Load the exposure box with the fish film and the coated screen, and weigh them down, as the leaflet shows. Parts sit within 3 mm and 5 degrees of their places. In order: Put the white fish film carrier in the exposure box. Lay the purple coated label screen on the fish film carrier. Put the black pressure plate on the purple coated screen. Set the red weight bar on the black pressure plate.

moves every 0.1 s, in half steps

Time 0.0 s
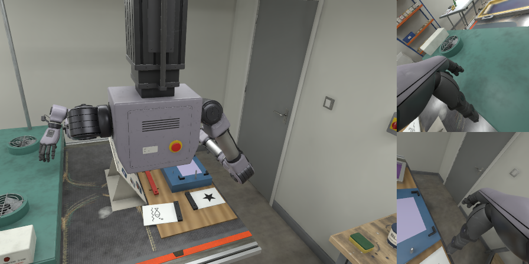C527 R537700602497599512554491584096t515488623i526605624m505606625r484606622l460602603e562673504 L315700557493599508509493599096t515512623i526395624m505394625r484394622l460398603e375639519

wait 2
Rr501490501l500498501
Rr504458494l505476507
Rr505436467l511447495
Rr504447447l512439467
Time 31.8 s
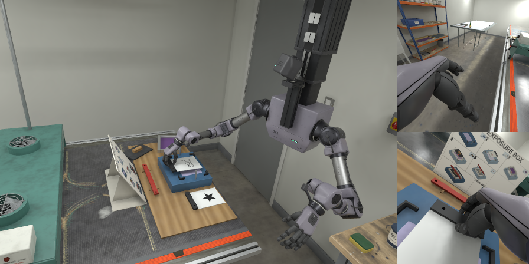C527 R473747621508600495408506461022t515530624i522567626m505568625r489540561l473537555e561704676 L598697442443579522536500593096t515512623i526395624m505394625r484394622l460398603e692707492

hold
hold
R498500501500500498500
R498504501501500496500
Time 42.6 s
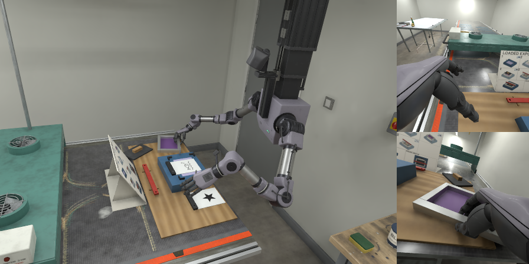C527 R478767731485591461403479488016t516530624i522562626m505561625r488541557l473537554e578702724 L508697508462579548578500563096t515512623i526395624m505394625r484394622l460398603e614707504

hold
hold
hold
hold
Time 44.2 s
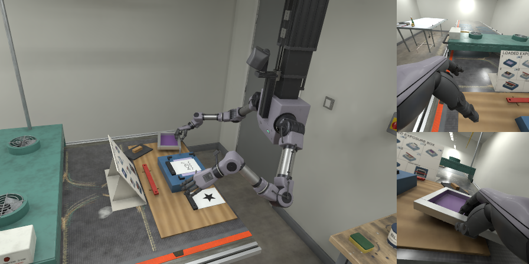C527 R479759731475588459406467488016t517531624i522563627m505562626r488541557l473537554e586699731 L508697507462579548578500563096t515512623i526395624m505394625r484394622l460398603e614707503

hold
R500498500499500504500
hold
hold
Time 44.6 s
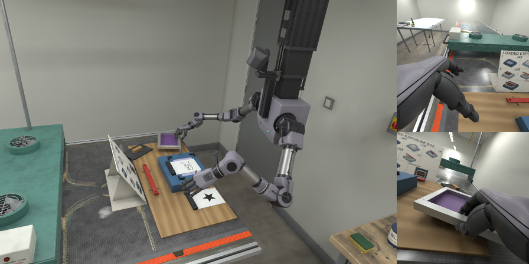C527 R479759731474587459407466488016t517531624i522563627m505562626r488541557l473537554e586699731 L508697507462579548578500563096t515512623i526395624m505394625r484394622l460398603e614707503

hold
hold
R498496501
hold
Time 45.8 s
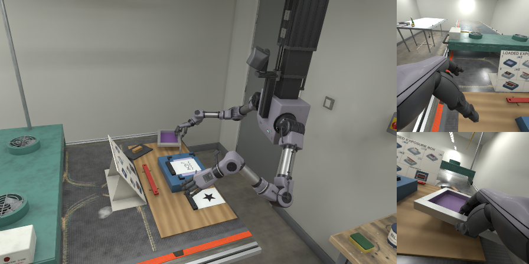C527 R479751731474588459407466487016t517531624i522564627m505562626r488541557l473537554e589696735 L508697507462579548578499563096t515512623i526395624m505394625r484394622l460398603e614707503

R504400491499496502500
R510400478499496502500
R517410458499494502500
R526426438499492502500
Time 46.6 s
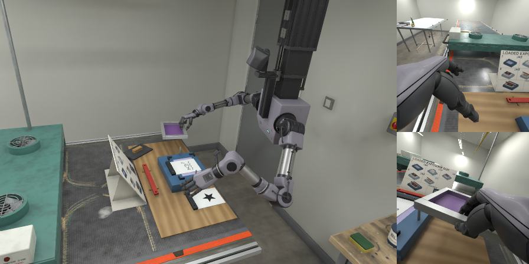C527 R490724706478588457408467478016t517531624i522564627m505562626r488541557l473537554e600671751 L508697507462579548578499563096t515512623i526395624m505394625r484394622l460398603e614707503

R540498401499494502500
R542498400499494502500
R541498405497494503500
R541498405497494503500
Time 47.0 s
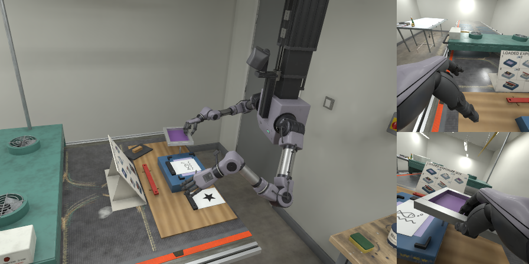C527 R499724685480587456409466475016t517531624i522564627m505562626r488541557l473537554e606688744 L508697507462579548578500563096t515512623i526395624m505394625r484394622l460398603e614707504

R541498405499492502500
R540496403
R540498403498494501500
R540500403498492501500
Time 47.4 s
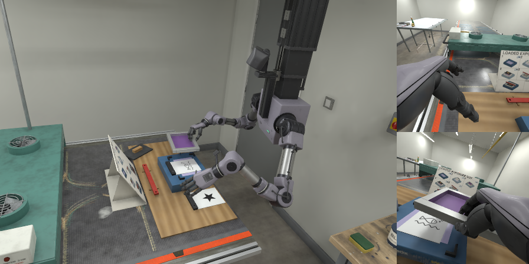C527 R508724664482587454410466471016t517531624i522564627m505562626r488541557l473537554e612713722 L508697507462579548578500563096t515512623i526395624m505394625r484394622l460398603e614707504

R539512405501492502500
R537530414501492502500
R531556428498492501500
R520574453498492501500
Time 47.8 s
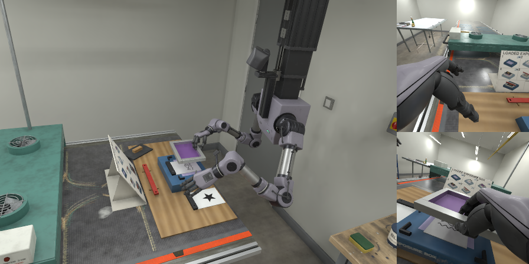C527 R516731645484587454412466466016t517531624i522564627m505562626r488541557l473537554e619728685 L508697507462579548578500563096t515512623i526395624m505394625r484394622l460398603e614707504

R511574474498494501500
R505564488498496501500
R501546496501496502500
R500528500
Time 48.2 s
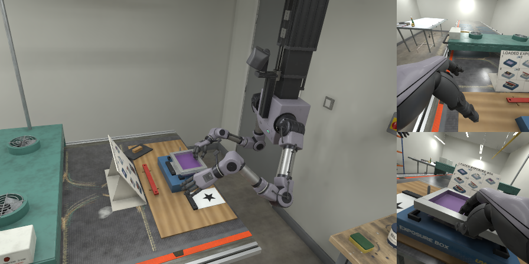C527 R518746641487587453414466462016t517531624i522564627m505562626r488541557l473537554e624729679 L508697507462579548578500563096t515512623i526395624m505394625r484394622l460398603e614707504

R500512500
hold
hold
hold
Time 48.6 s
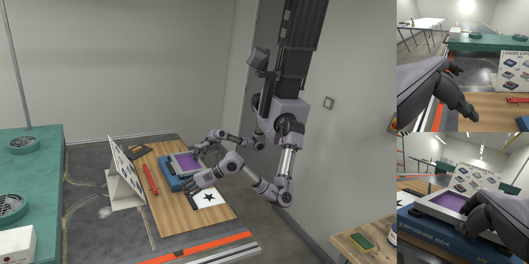C527 R518748641487587453414466462016t517531624i522564627m505562626r488541557l473537554e624729679 L508697507462579548578500563096t515512623i526395624m505394625r484394622l460398603e614707504

R499498502499500502500
R496498501497498503500
R496500501
R498504501
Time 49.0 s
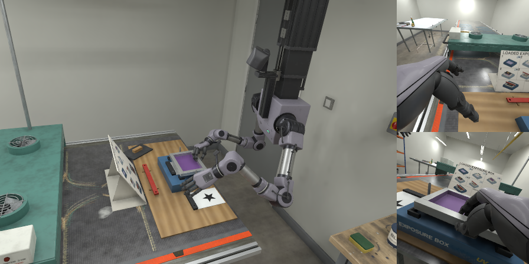C527 R518748641487587452414466462016t517531624i522564627m505562626r488541557l473537554e624729680 L508697507462579548578499563096t515512623i526395624m505394625r484394622l460398603e614707503

R500508500
R500508500
R498508501
R500510500
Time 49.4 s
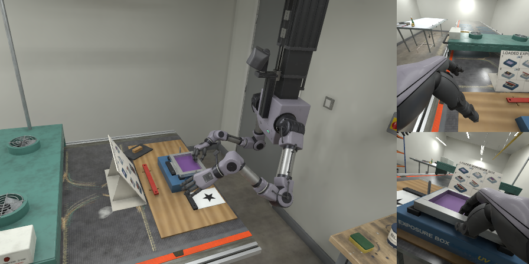C527 R518750641486587452414465462016t517531624i522564627m505562626r488541557l473537554e624729680 L508697507462579548578500563096t515512623i526395624m505394625r484394622l460398603e614707503

R500510500
R500508500
hold
hold
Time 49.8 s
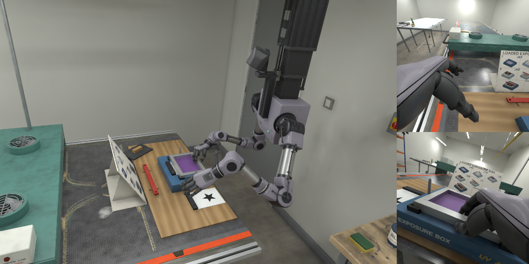C527 R518752641486587452414465462016t517532624i522564627m505562626r488541557l473537554e624729680 L508697507462579548578500563096t515512623i526395624m505394625r484394622l460398603e614707504

R500504500500500500500t501518494i499487496m500491496
Rt500503499i500498499m500498499
Rt500499500i500501500m500501500
hold
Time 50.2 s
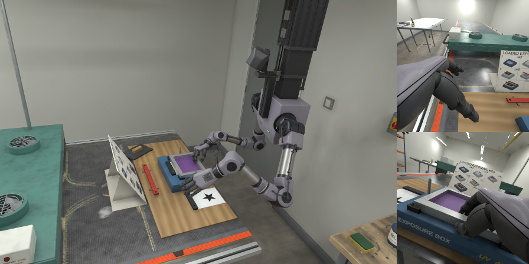C527 R518752641487587452414466462019t518530624i522565627m505563626r488541557l473537554e624729680 L508697507462579548578500563096t515512623i526395624m505394625r484394622l460398603e614707504

Rt500499500m500501500
Ri500501500
Rt500496500i500504500m500504500
Rt498491500i501509498m500507499r500499504l500500502
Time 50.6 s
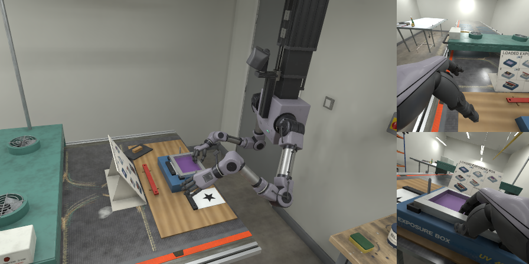C527 R518752641486587452414465462022t518529623i522567627m505565626r488541557l473537554e624729680 L508697507462579548578499563096t515512623i526395624m505394625r484394622l460398603e614707504

Rt497486500i501509498m500509499r500499506l500501504
Rt496481501i501509499m500510500
Rt496479501m500508500r500500505l500501503
Rt496478501
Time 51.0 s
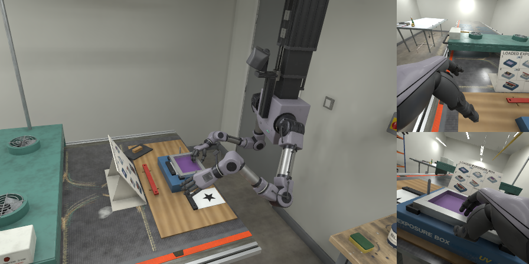C527 R517752641486586452414465462038t517523623i523577625m505575626r489540563l473537558e624729680 L508697507462579548578500563096t515512623i526395624m505394625r484394622l460398603e614707503

Rt495478500r500500503
Rt495478500l500500501
R507502502t495478500
R507488502t495479500
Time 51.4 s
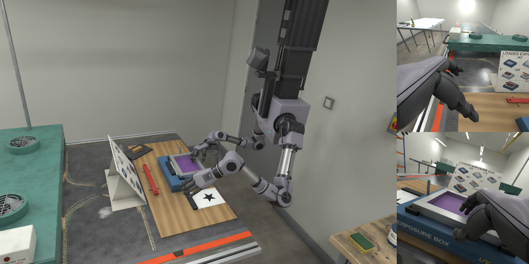C527 R517751640486586452414465462048t516515624i523578626m505578625r489540566l473538559e624729680 L507697507462579548578500563096t515512623i526395624m505394625r484394622l460398603e614707504

R507470502t495481499
R502444501t498495500
R498430499t502512501
R498430499t503516501
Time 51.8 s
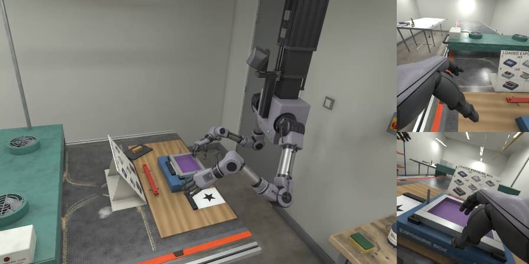C527 R518740641486587452414465462062t512502624i523578626m505578625r489540566l473538560e622729681 L508697507462579548578500563096t515512623i526395624m505394625r484394622l460398603e614707503

R500446500t503513500
R500462500t502507500
R500478500
R500488500
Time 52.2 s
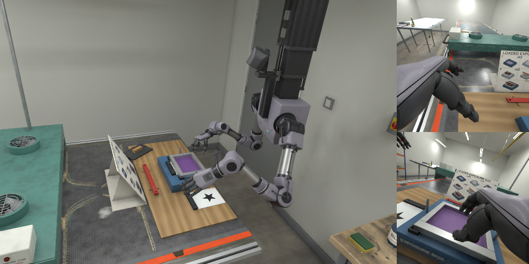C527 R518731641486587452414465462049t515515624i523578626m505578625r489540566l473538560e619729681 L508697507462579548578500563096t515512623i526395624m505394625r484394622l460398603e614707503

hold
hold
hold
hold
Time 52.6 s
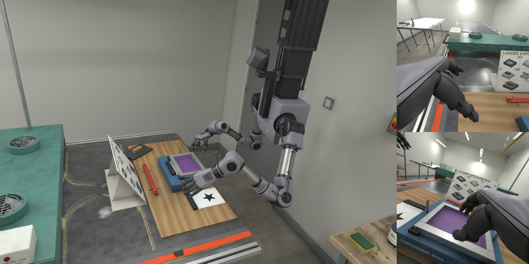C527 R518731641486587452414465462048t515515624i523578626m505578625r489540566l473538560e619729681 L508697507462579548578500563096t515512623i526395624m505394625r484394622l460398603e614707503

R502502499
hold
hold
hold
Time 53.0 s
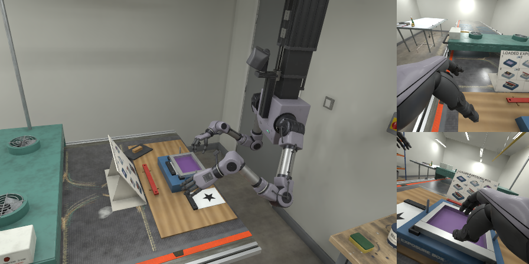C527 R518731641486587452414465462048t515515624i523578626m505578625r489540566l473538560e619729681 L508697507462579548578500563096t515512623i526395624m505394625r484394622l460398603e614707504

B501498502
B507491510
B515479521
B524467533
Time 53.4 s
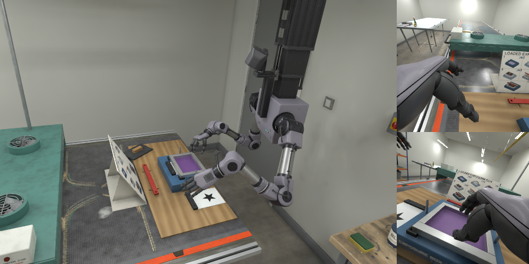C527 R516731640487587452415465460048t515515624i523578626m505578625r489540566l473538560e613729684 L508697507461579547576499565096t515512623i526395624m505394625r484394622l460398603e614707507

B530459540
B534455545
B534455546
B530459542
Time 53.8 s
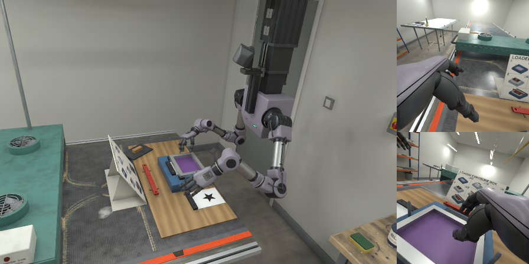C527 R494731641494587450422465448048t515515624i523578626m505578625r489540566l473538560e587729697 L505697508454579541566500575096t515512623i526395624m505394625r484394622l460398603e611707521

B524467534
B517477524
B508489512
hold
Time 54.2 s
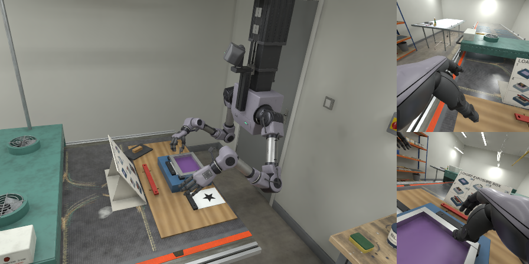C527 R482731640498587450426465442048t515515624i523578626m505578625r489540566l473538560e571729703 L504697508451579537560500580096t515512623i526395624m505394625r484394622l460398603e609707529

hold
hold
hold
hold
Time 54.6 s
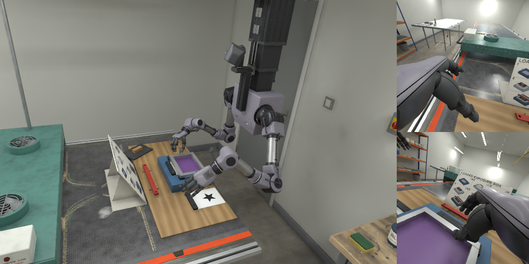C527 R483731640498587450426465443048t515515624i523578626m505578625r489540566l473538560e572729703 L505697508451579538561500580096t515512623i526395624m505394625r484394622l460398603e609707529

hold
R486504509498506498500
R471508519496512494500
R453512532494518492500
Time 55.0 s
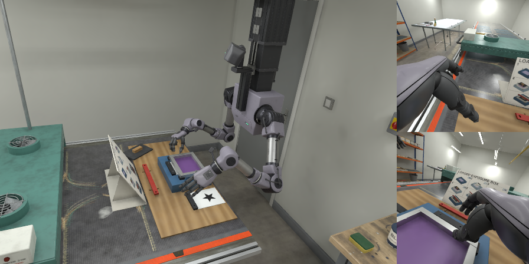C527 R481732641498586449424466445048t515515624i523578626m505578625r489540566l473538560e570729706 L505697508451579537560500580096t515512623i526395624m505394625r484394622l460398603e609707529

R436516543491524488500
R426520549489530486500
R422520553489532486500
R420522554491534486500
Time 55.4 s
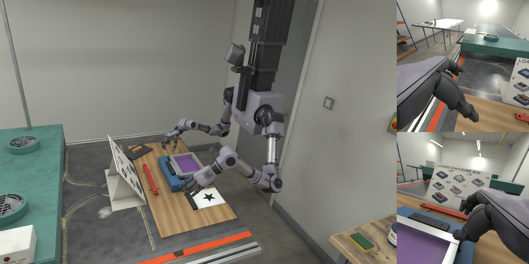C527 R465736652495582443410471466048t515515625i523578626m505578625r489540566l473538560e561725719 L505697508451579538561500580096t515512623i526395624m505394625r484394622l460398603e609707529

R418522554491534486500
R420522552491534488500
R420522554491534488500
R420522554493536488500
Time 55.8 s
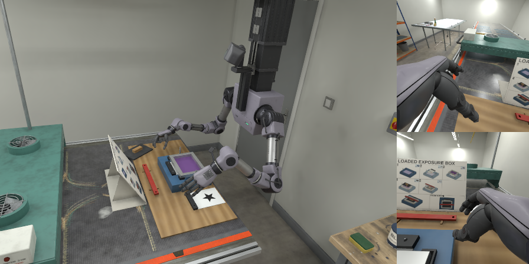C527 R447741664489579440402480491048t515515625i523578626m505578625r489540566l473538560e552722723 L505697508451579537560500580096t515512623i526395624m505394625r484394622l460398603e609707529

R420520554496536490500
R420522552496536490500
R418522552496536490500
R420522552498536490500
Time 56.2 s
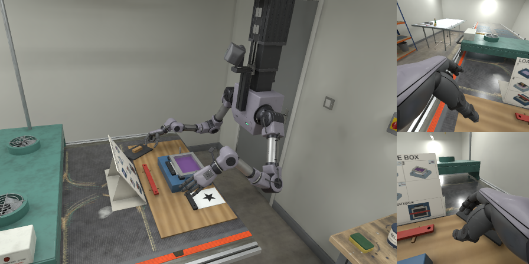C527 R429745676480578440402488518048t515515625i523578626m505578625r489540566l473538560e542721720 L505697508451579537560500580096t515512623i526395624m505394625r484394622l460398603e609707529

R418522552498536490500
R422524547498536490500
R426524545500536490500
R440524537500530492500
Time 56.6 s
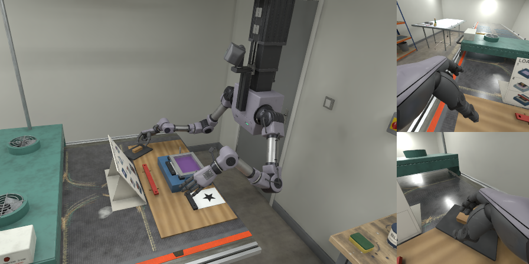C527 R411750687471578445410497543048t515515625i523578626m505578625r489540566l473538560e529718713 L505697508451579537560500580096t515512623i526395624m505394625r484394622l460398603e609707529

R453524528500524494500
R471524517500518496500
R486518505500512498500
R496512500
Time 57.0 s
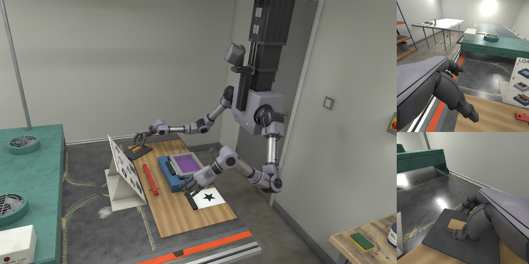C527 R404755692466579448417500555048t515515625i523578626m505578625r489540566l473538560e523716707 L505697508451579537560500580096t515512623i526395624m505394625r484394622l460398603e609707529

hold
hold
hold
R500510500t500501500i500498500m500498500
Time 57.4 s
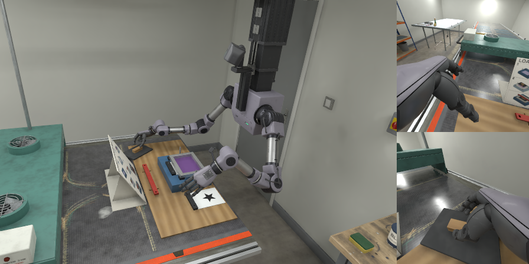C527 R404755692466579449417500556048t515515625i523578626m505578625r489540566l473538560e523716707 L505697508451579537560500580096t515512623i526395624m505394625r484394622l460398603e609707529

R500524500t500504500i499495500m500495500
R500532500m500495500
R500536498t500505500i499494500m500495500
R500528498t500504500i499494500m500495500
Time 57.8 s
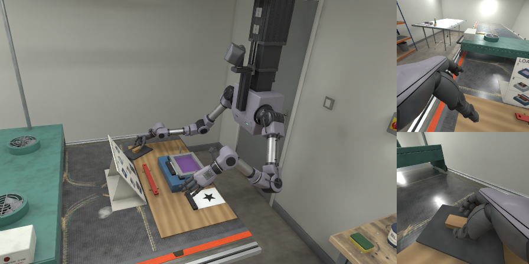C527 R404762692466579449417500556039t515519625i523573626m505573625r489540566l473538560e522716705 L505697508451579537560500580096t515512623i526395624m505394625r484394622l460398603e609707529

R500520500502502500500t500504500i499494500m500495500
R500510502t500504500i499494500m500495500
Rt500505500i499494500m500495500
R502504500500500500500t500505500i500496500m500495500
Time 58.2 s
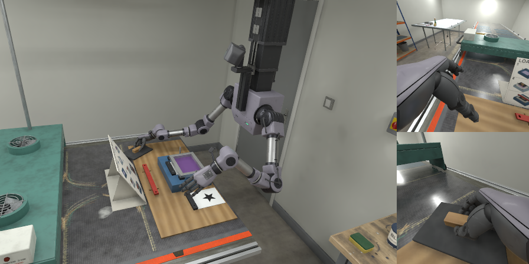C527 R403764692465579450417500556029t515524625i522567626m505568626r489540566l473538560e522716704 L505697508451579537560500580096t515512623i526395624m505394625r484394622l460398603e609707529

Rt500501500i500499500m500494500
Rt500507499i500495499m500497499
Rt501519495i499489497m500492497r500500497l500500498
Rt503530490i499483495m500487494
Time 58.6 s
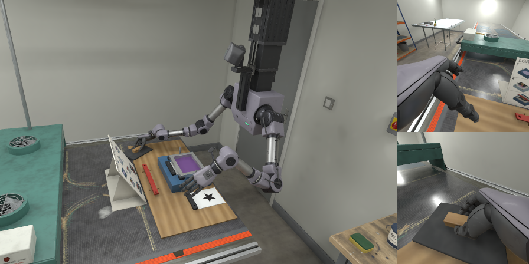C527 R403764692465579450417499556026t515525625i522566626m505566626r489540566l473538559e522716704 L505697508451579537560500580096t515512623i526395624m505394625r484394622l460398603e609707529

Rt503532488i499482493m500486493r500500497l500500497
Rt503532488i498481493m500484493r500500497
Rr500500497l500500498
R502502500l500500498
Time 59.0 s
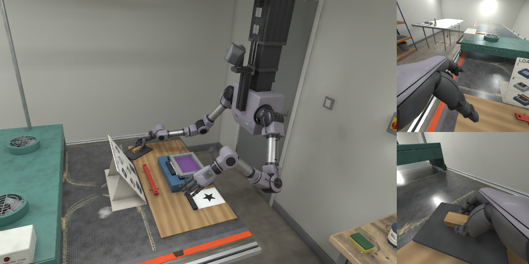C527 R403764692465579450417499556024t515526624i522565626m505565625r489540561l473538556e522716704 L505697508451579537560500580096t515512623i526395624m505394625r484394622l460398603e609707529

Rr500500497l500500498
Rt504531489l500499499
hold
Rt504531488
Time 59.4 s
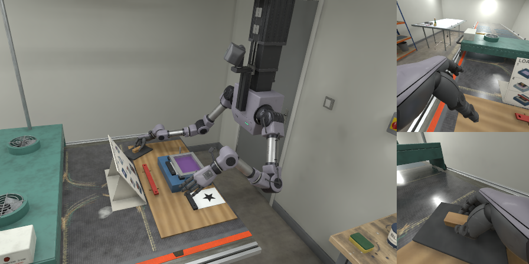C527 R403764692465579450417500556024t515526624i522565626m505565625r489540559l473537555e522716704 L505697508451579537560500580096t515512623i526395624m505394625r484394622l460398603e609707529

hold
hold
hold
hold
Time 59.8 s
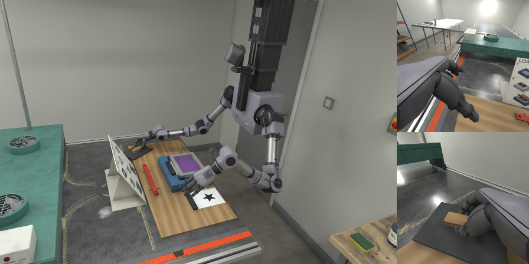C527 R403764692465579450417500556024t515526624i522565626m505565625r489540558l473537555e522716704 L505697508451579537560500580096t515512623i526395624m505394625r484394622l460398603e609707529

hold
hold
hold
R502486500
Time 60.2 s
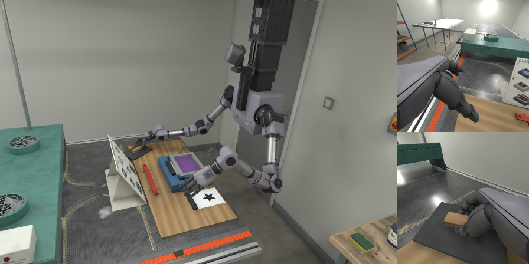C527 R403764692465579450417499556024t515526624i522565626m505565625r489540558l473537555e522716704 L505697508451579537560500580096t515512623i526395624m505394625r484394622l460398603e609707529

R502464500
R498432500
R496408502
R496396502498500500500
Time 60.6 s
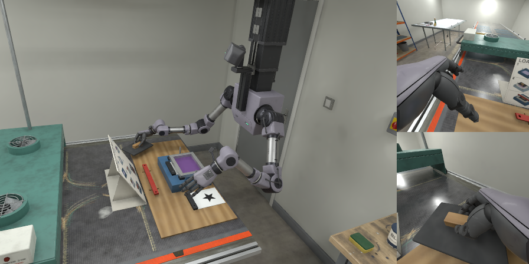C527 R404752692465579450417500556024t515526624i522565626m505565625r489540558l473537555e523716708 L505697508451579538561499580096t515512623i526395624m505394625r484394622l460398603e609707529

R498396500
R498410498498498500500
R498426500
R500448500
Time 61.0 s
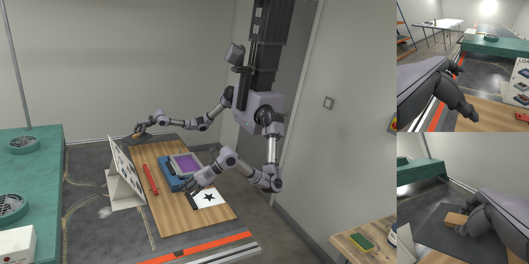C527 R404733692466579449417500556024t515526624i522565626m505565625r489540558l473537555e521713713 L505697508451579538561500580096t515512623i526395624m505394625r484394622l460398603e609707529

R500464500
R498482500
hold
hold
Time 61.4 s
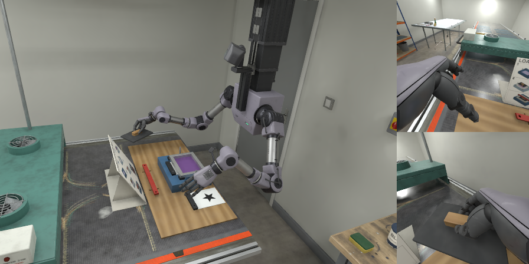C527 R404728692466579449417500556024t515526624i522565626m505565625r489540558l473537555e520712713 L505697508451579537560500580096t515512623i526395624m505394625r484394622l460398603e609707529

hold
B499504500
B496515500
B492530500
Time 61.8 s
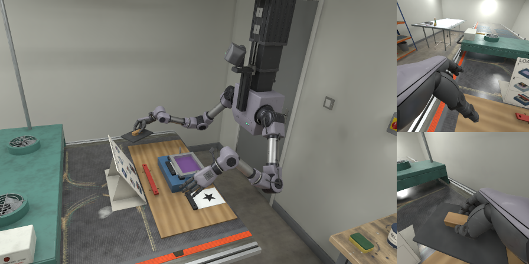C527 R404728691466579449417500556024t515526624i522565626m505565625r489540558l473537555e522712711 L505697507451579538560499580096t515512623i526395624m505394625r484394622l460398603e610707527

R506502494 B489543501
B488551501
B487553501
B487551500
